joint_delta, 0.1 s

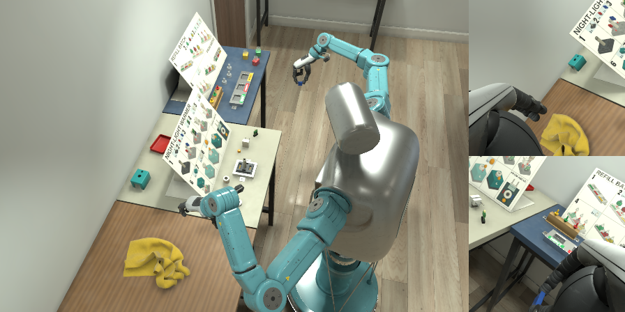R joints 68 80 -62 63 122 -69 -43, 466 -546 135, -10 23 -97, 92 39 0, 7, tips 16 31 124, 15 62 125, 6 45 64. L joints 51 80 -5 121 83 -96 32, 410 402 321, 0 0 -100, -100 0 0, 96, tips 15 12 123, 21 -106 124, 4 -106 125. Torso joints 313. Base. Camera -52 892 1419, 35 -53 -77, -87 -49 -6

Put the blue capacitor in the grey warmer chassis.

R500500500500500500500493t501506498i501494498m500500500 L499501501500500501500500 B500500500
